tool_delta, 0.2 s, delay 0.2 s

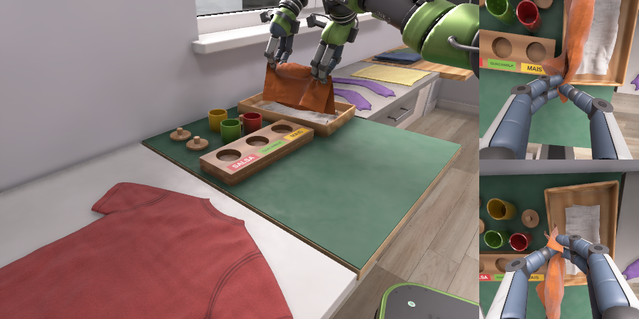R 98 212 923, -16 98 14, 65 0 76, 0, tips 0 -6 142, 12 4 143, -12 5 144. L 203 212 781, -20 97 17, 68 1 73, 0, tips 0 7 142, 12 -3 144, -12 -5 145. Base. Camera 1173, -1 50 87, 100 3 0

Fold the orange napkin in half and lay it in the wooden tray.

R525523506500502499500t500524484i500482490m500480488 L524528506499504499500t500475484i500521488m500522488 B500500500
